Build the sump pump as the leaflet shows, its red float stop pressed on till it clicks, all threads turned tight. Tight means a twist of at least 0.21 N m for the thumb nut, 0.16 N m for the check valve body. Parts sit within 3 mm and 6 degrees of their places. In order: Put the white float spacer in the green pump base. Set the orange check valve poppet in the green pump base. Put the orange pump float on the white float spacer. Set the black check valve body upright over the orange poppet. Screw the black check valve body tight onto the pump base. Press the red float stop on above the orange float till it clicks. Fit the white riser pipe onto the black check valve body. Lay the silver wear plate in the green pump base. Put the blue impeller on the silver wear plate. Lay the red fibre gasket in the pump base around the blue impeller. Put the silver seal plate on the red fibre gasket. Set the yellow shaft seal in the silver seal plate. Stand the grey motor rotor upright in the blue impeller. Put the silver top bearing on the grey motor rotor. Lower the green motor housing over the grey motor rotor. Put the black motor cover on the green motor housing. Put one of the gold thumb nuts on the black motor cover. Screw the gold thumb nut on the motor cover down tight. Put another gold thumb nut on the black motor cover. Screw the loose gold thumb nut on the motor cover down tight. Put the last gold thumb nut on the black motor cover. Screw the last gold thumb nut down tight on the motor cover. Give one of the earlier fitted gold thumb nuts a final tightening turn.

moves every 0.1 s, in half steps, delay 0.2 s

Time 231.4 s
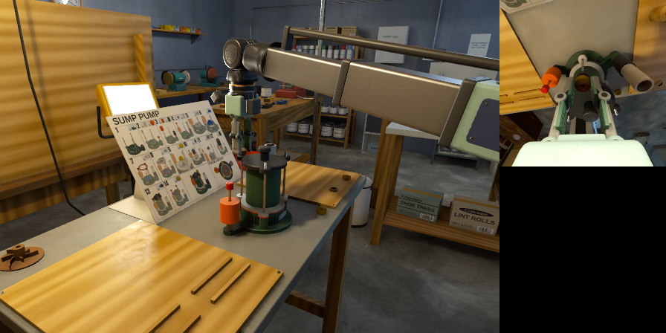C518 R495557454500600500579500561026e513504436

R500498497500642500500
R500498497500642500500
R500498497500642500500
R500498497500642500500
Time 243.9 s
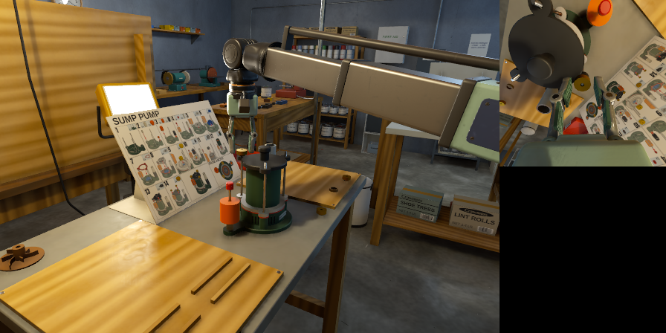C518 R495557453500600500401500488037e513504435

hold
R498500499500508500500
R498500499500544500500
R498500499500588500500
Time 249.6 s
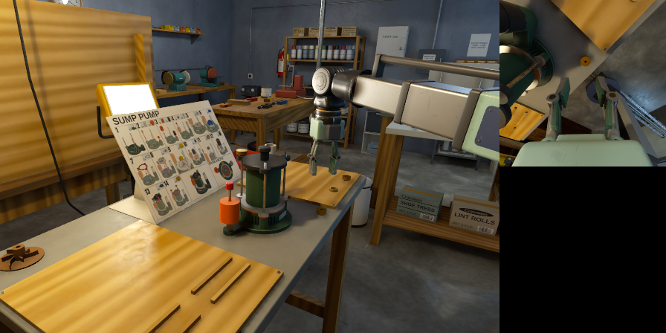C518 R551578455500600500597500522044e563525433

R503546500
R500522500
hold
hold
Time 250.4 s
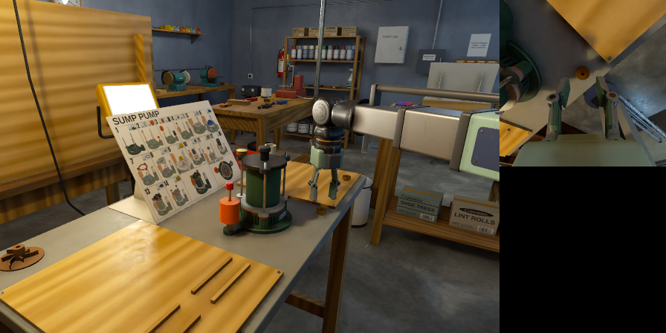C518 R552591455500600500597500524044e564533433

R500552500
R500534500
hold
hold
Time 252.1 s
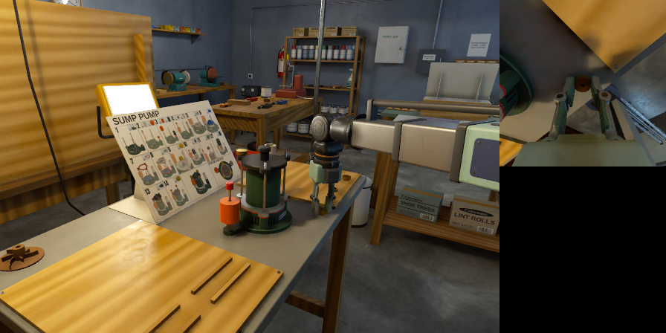C518 R552601455500600500597500524027e564542433

R494392495500496500500
R489378491500492500500
R477376485500488500500
R466376479500482500500
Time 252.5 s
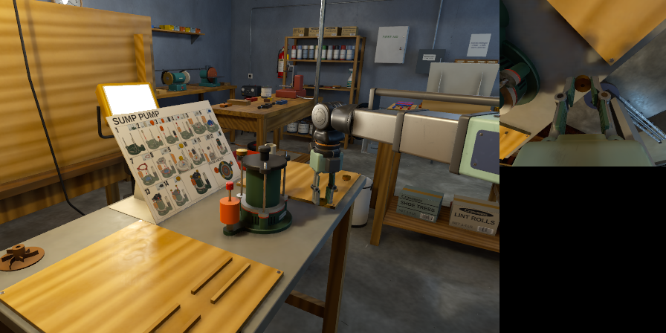C518 R551591455500600500597500525026e563534432

R452382471500474500500
R440390464497466500500
R428406455497460500500
R423422453500458500500
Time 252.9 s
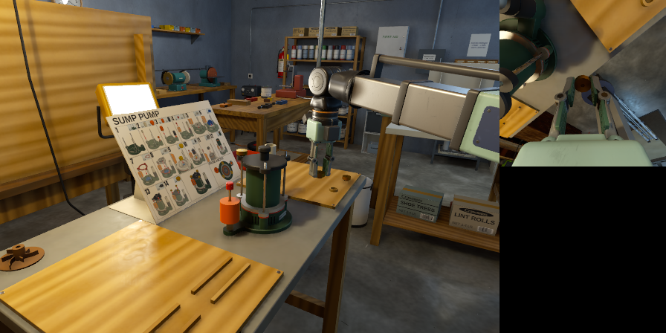C518 R546570451500600501594500534026e559516430

R419440451500456500500
R418450449500454500500
R418456449499454502500
R418460449499454502500
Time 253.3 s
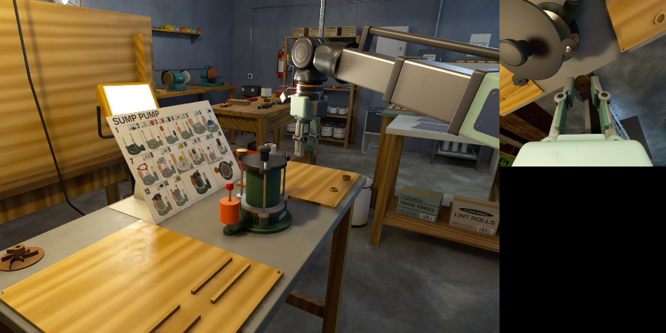C518 R532554442500600500581500558026e545502422

R419468448500454500500
R421480449500456500500
R434506457500464500500
R452528471499474502500
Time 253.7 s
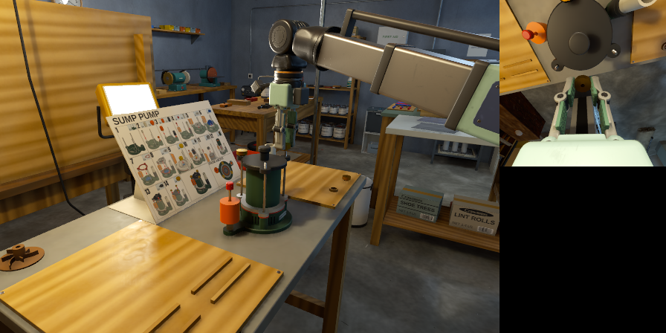C518 R520548435500600500565500576026e536497417

R474530485
R488518493
R497506498500498500500
hold
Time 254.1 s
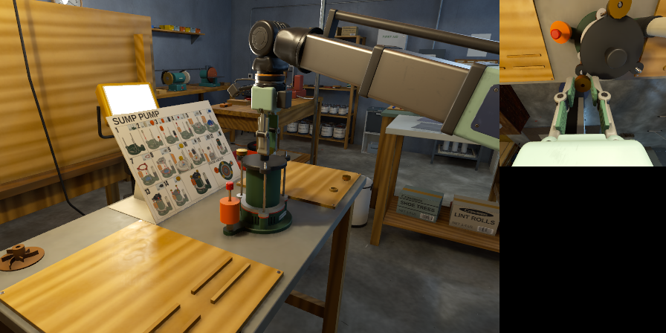C518 R510551429500600500551500586026e528499412

hold
hold
R500504500
R500510500
R500514500
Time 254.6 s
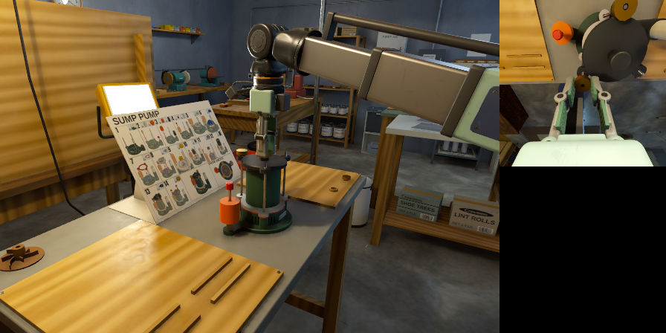C518 R510552429500600500550500587026e527500412

R500514500
R500514500
R500512500
R500514500
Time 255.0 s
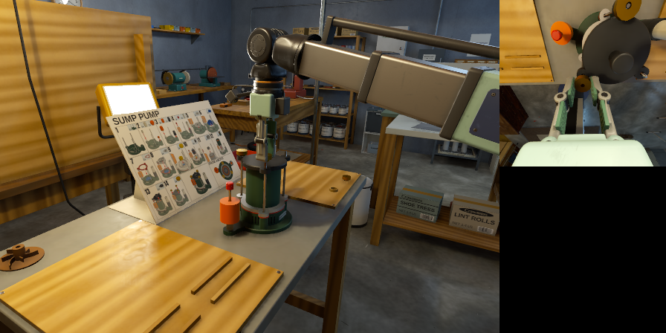C518 R510554429500600500550500587026e527502412

R500514500
R500514500
R500512500
hold
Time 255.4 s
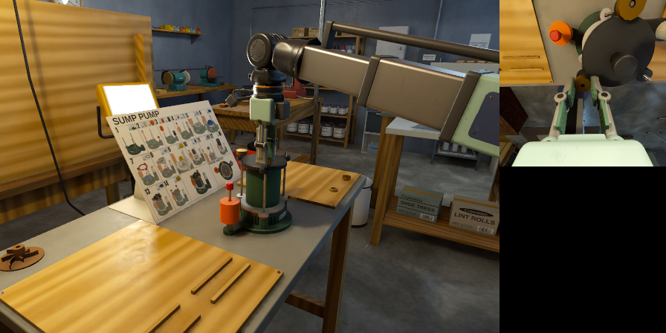C518 R510556429500600500550500587026e528504412

hold
R500502500
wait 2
R500502500500544500500
R500502500500588500500
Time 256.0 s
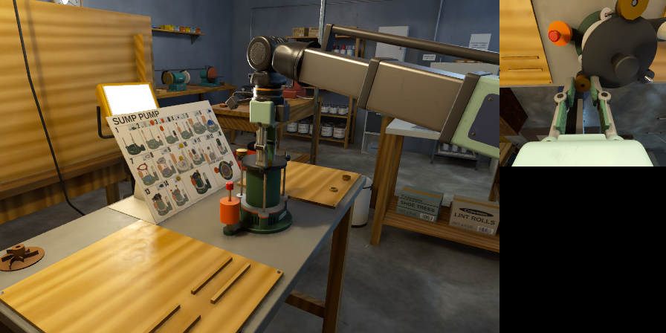C518 R510557429500600500550500587026e528505412

R500502500500622500500
R500502500500632500500
R500502500500636500500
R500502500500636500500
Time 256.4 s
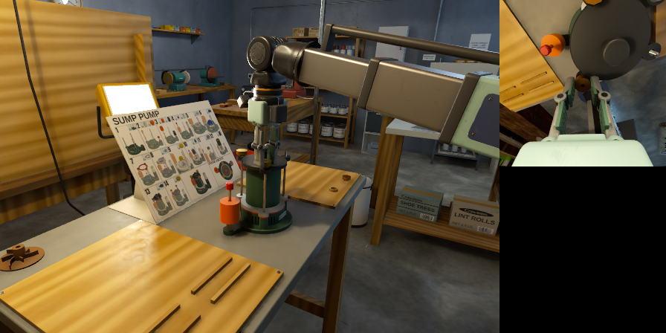C518 R510557429500600500585500553026e528505412

R500502500500634500500
R500502500500634500500
R500502500500634500500
R500502500500636500500
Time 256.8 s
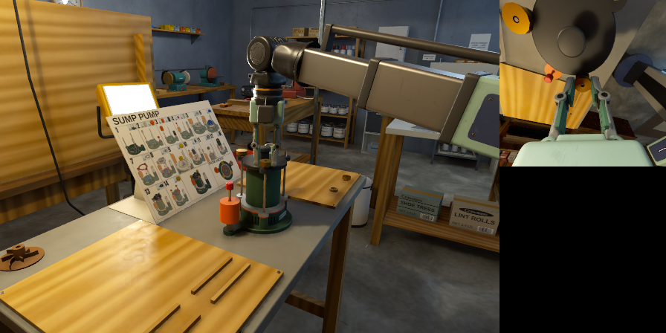C518 R510557429500600500597500476026e527505412

R500502500500636500500
R500502500500636500500
R500502500500634500500
R500502500500634500500
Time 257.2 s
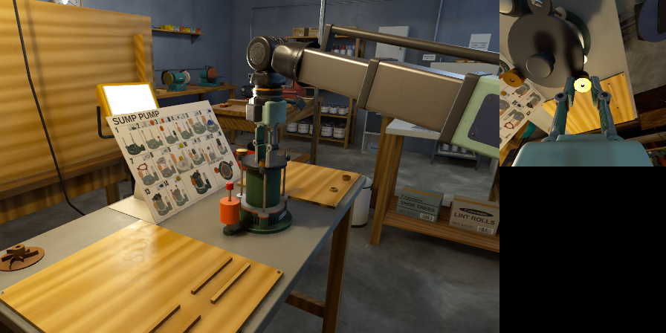C518 R510557429500600500551500414026e527505412

R500502500500634500500
R500500500500628500500
R500500500500592500500
hold
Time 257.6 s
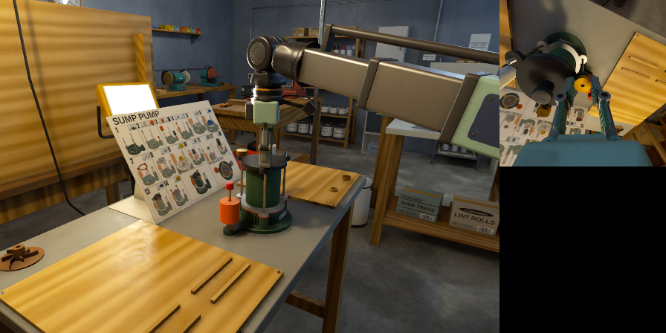C518 R510557429500600500466500406026e527505412

hold
hold
hold
hold
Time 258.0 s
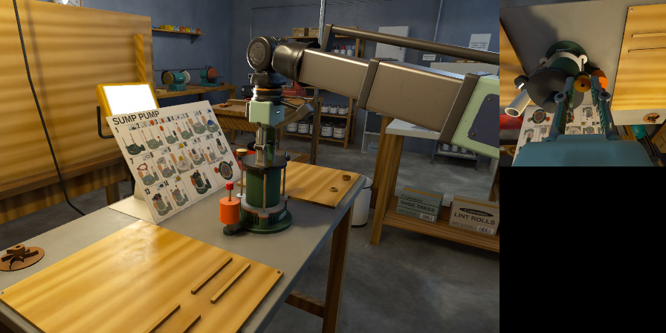C518 R510557429500600500447500415026e528505412

R500502500500500500511
hold
hold
R500500500
R500500500500476500500
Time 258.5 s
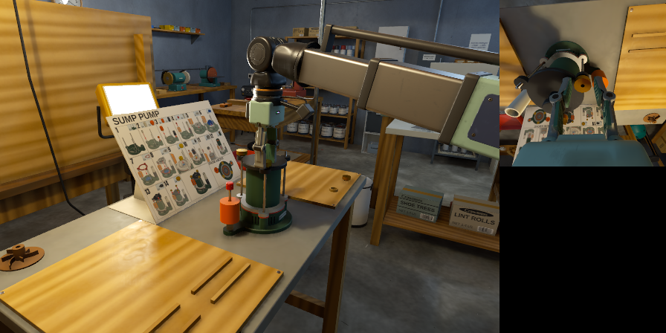C518 R510558429500600500447500415037e528505412

R500498500500432500500
R500500500500390500500
R500500500500368500500
R500500500500360500500
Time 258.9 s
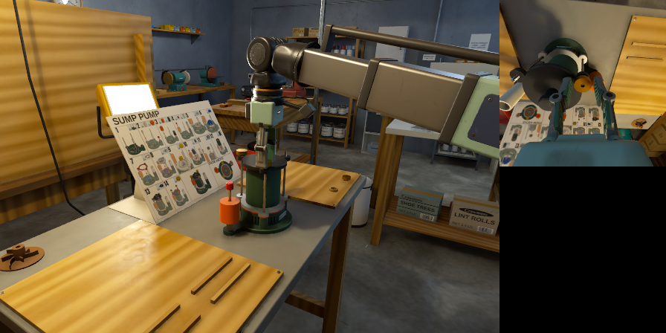C518 R510557429500600500476500403037e527505412

R500500500500360500500
R500500500500358500500
R500500500500358500500
R500500500500358500500
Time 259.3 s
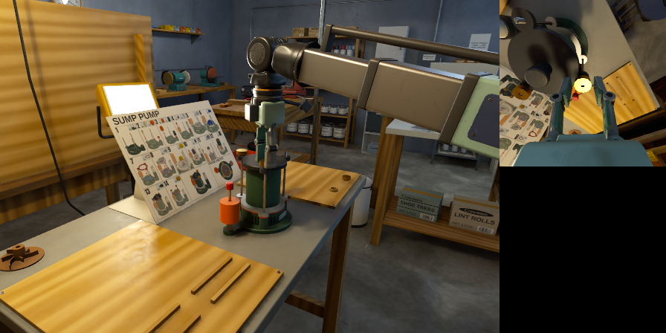C518 R510557429500600500546500411037e527505412

R500498500500358500500
R500498500500358500500
R500500500500358500500
R500500500500358500500
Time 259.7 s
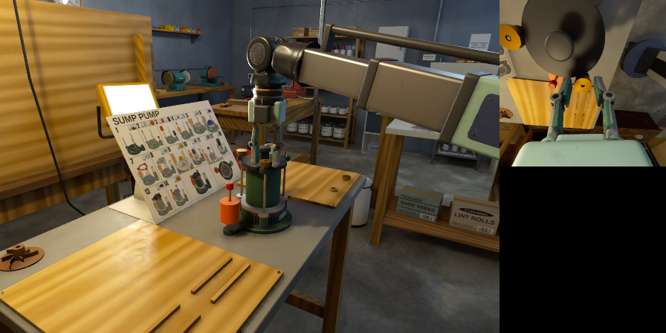C518 R510557429500600500599500485037e528505412

R500500500500358500500
R500500500500358500500
R500500500500358500500
R500500500500358500500
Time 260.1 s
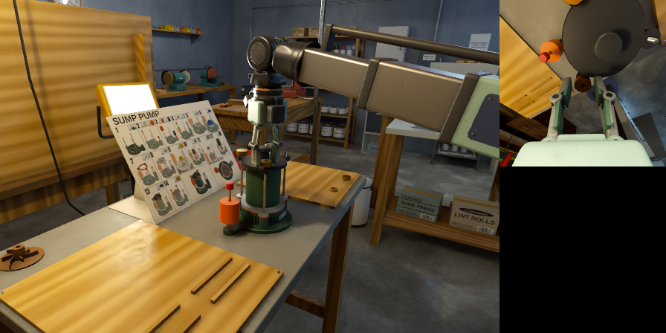C518 R510557429500600500578500563037e528505412

R500500500500358500500
R500500500500358500500
R500500500500360500500
R500500500500360500500
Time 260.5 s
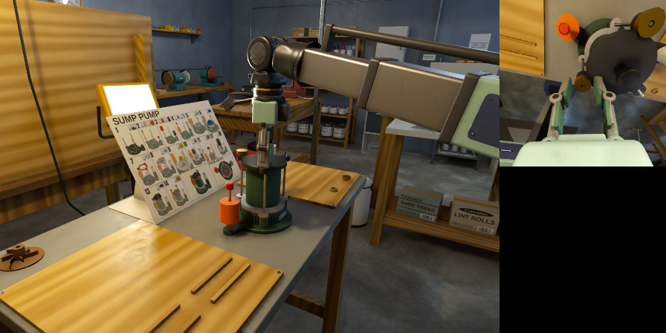C518 R510557429500600500515500599037e528505412

R500500500500358500500
R500500500500358500500
R500500500502358501500
R500500500502358501500
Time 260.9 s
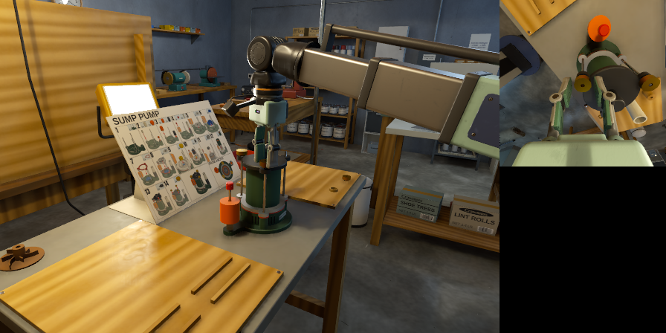C518 R510557429500600500430500571037e528505412

R500500500500358500500
R500498500500382500500
R500500500500428500500
hold
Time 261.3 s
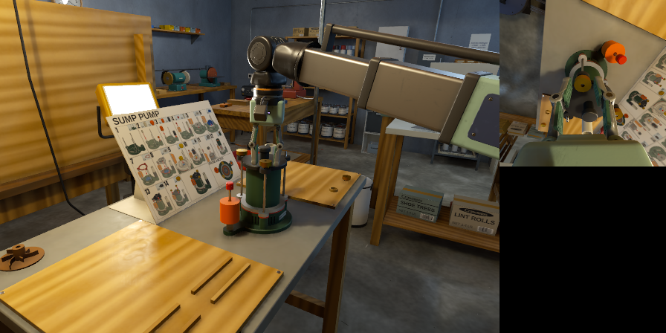C518 R510557429500600500400500506037e528505412

hold
R500500500500498500463
hold
hold
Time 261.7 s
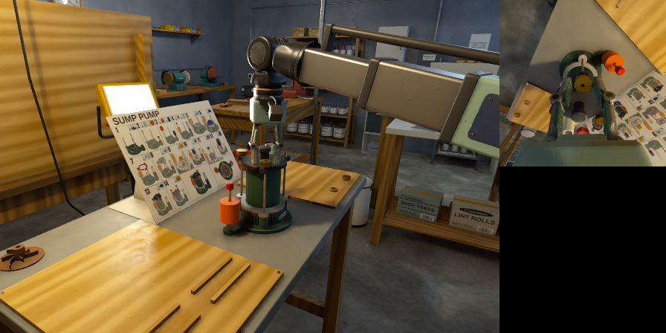C518 R510557429500600500401500484037e528505412

hold
hold
hold
R500500500500524500500
R500500500500570500500
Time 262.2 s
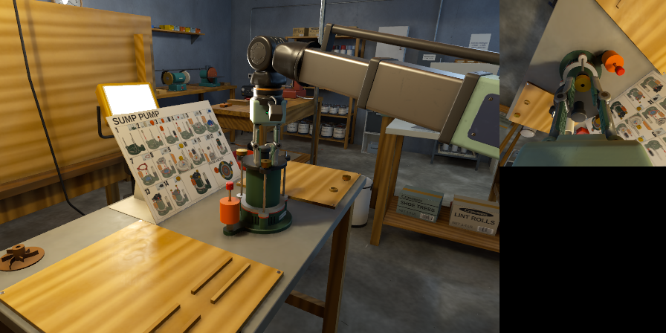C518 R510557429500600500401500484026e528505412

R500500500500610500500
R500500500500632500500
R500500500500638500500
R500500500500642500500
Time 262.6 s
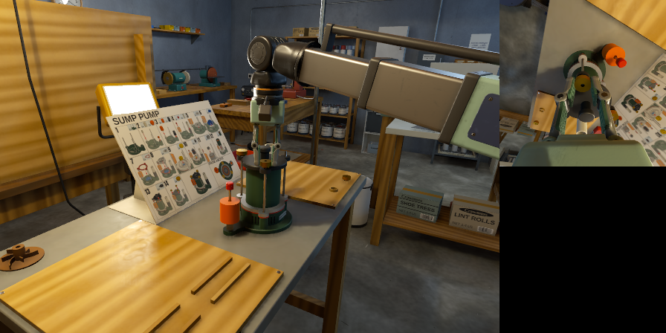C518 R510557429500600500401500516026e528505412

R500500500500642500500
R500500500500642500500
R500500500500642500500
R500500500500642500500
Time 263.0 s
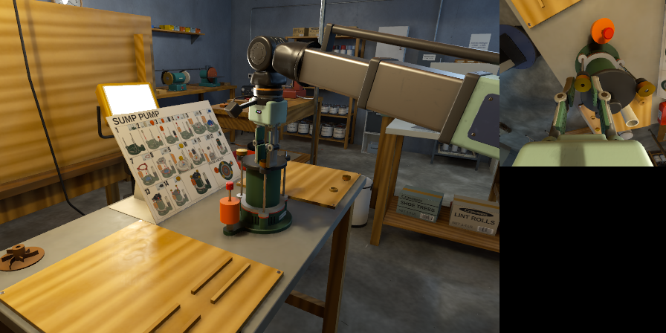C518 R510557429500600500454500589026e528505412

R500500500500642500500
R500500500500642500500
R500500500500642500500
R500498500500642500500
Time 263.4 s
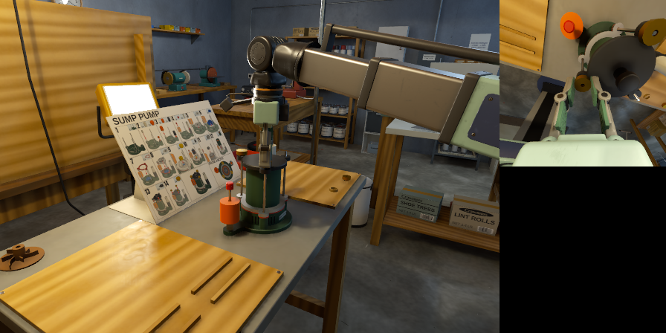C518 R510557429500600500525500597026e528505412

R500498500500642500500
R500498500500642500500
R500498500500642500500
R500498500500642500500
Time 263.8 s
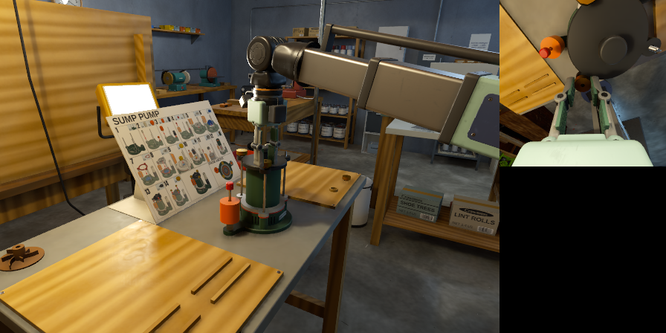C518 R510557429500600500593500537026e527505412

R500498500500642500500
R500498500500642500500
R500498500500642500500
R500498500500642500500
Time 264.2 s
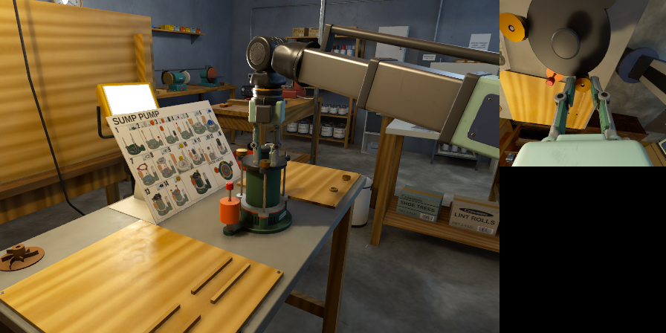C518 R510557429500600500594500466026e527505412

R500498500502642501500
R500498500502642501500
R500498500500642500500
R500498500500642500500
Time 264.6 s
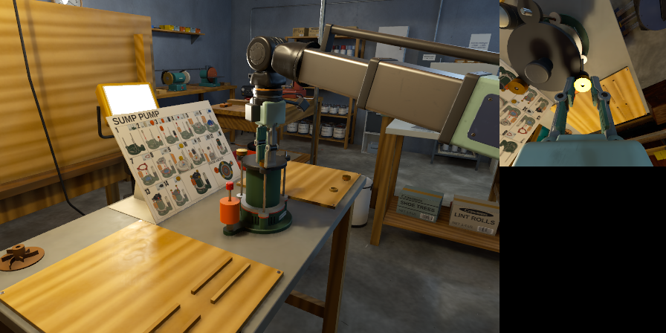C518 R510557429500600500537500407026e527505412

R500498500500618500500
R500498500500574500500
hold
hold
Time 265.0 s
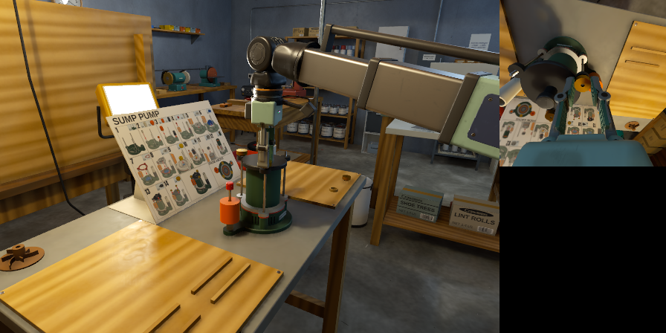C518 R510557429500600500459500409026e528505412

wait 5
R500496500
hold
hold
R500496500500500500511
hold
hold
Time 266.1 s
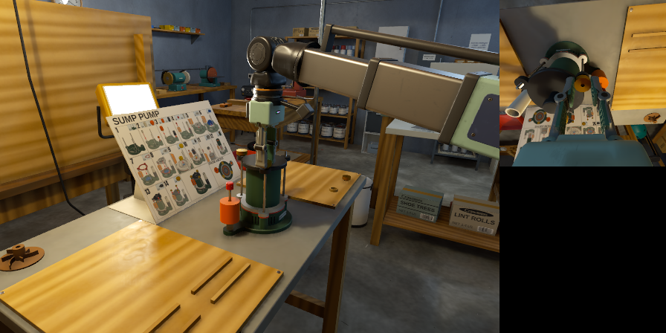C518 R510557429500600500446500416026e528505412

hold
R500500500500474500500
R500500500500430500500
R500500500500390500500
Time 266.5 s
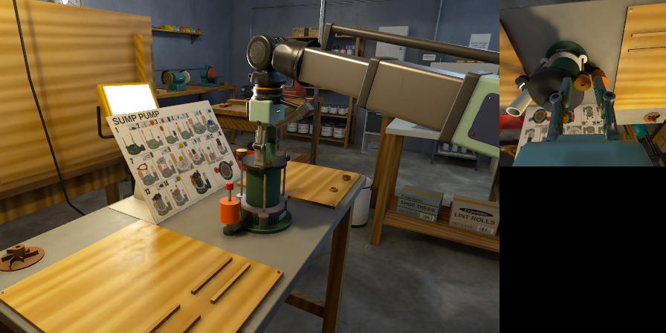C518 R510557429500600500446500416037e528505412

R500500500500368500500
R500500500500362500500
R500500500500360500500
R500500500500358500500
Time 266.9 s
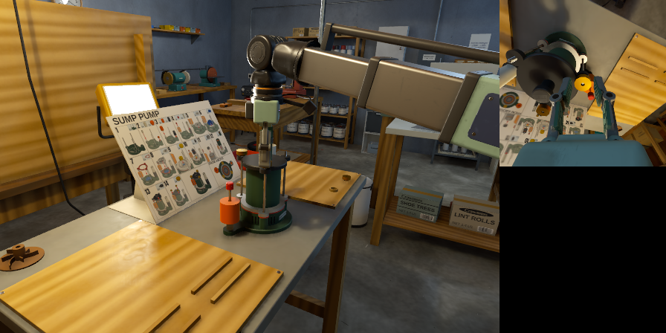C518 R510557429500600500496500400037e527505412

R500500500500358500500
R500500500500358500500
R500500500500358500500
R500500500500358500500
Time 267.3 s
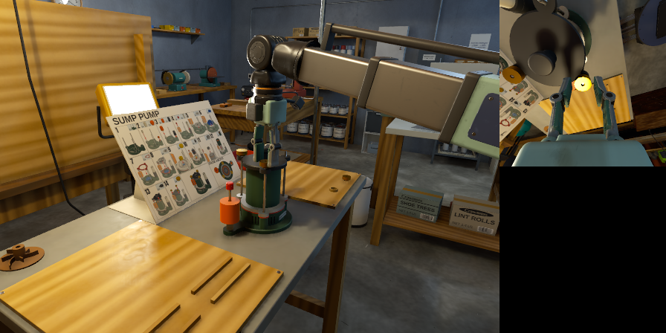C518 R510557429500600500571500429037e527505412

R500500500500358500500
R500500500500358500500
R500500500500358500500
R500500500500358500500
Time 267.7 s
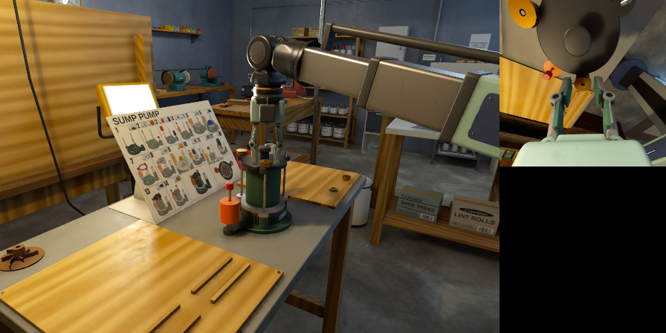C518 R510557429500600500600500505037e528505412

R500500500500358500500
R500500500500358500500
R500500500500358500500
R500500500500358500500
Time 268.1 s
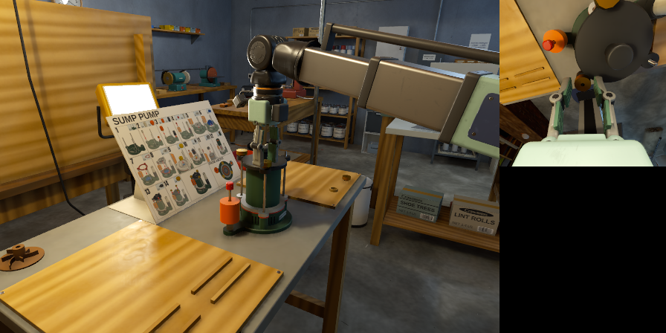C518 R510557429500600500563500578037e528505412

R500500500500358500500
R500500500500358500500
R500500500500358500500
R500500500500358500500
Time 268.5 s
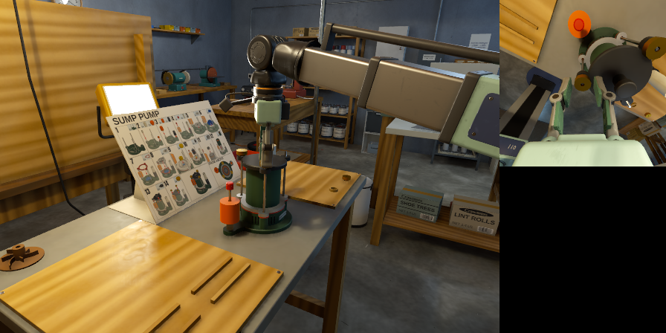C518 R510557429500600500484500599037e528505412

R500500500502358501500
R500500500502358501500
R501500498500358500500
R500500500500384500500
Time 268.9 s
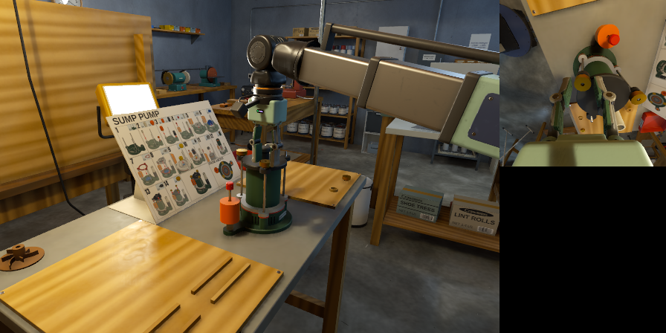C518 R510557429500600500416500555037e528505412

R500500500500428500500
hold
hold
R500500500500498500463
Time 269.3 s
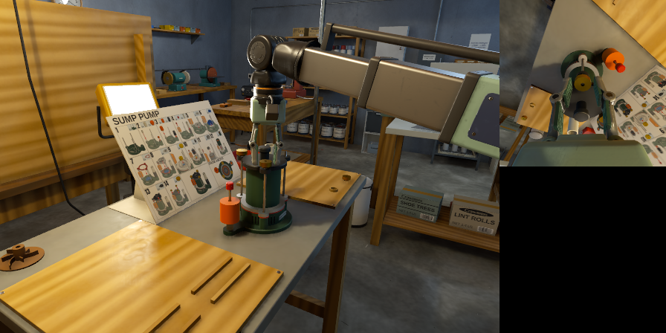C518 R510557429500600500401500488037e528505412

hold
hold
hold
hold
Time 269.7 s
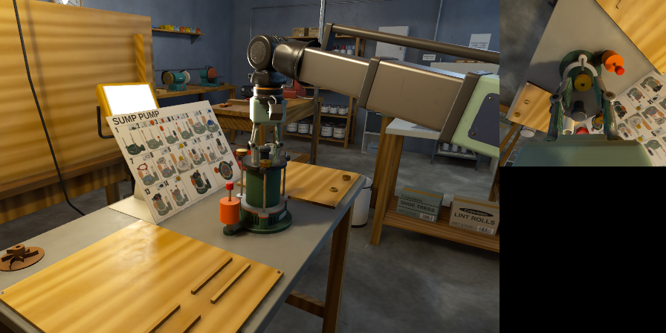C518 R510557429500600500401500484035e528505412

hold
R500500500500526500500
R500500500500570500500
R500500500500610500500
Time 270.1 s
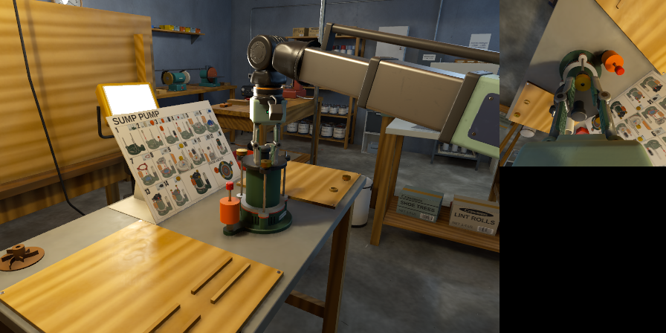C518 R510557429500600500401500484026e528505412

R500500500500632500500
R500500500500638500500
R500500500500640500500
R500500500500642500500
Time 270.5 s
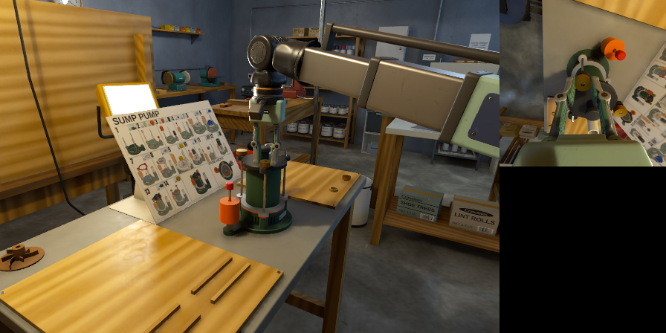C518 R510557429500600500407500535026e528505412

R500500500500642500500
R500500500500642500500
R500500500500642500500
R500500500500642500500
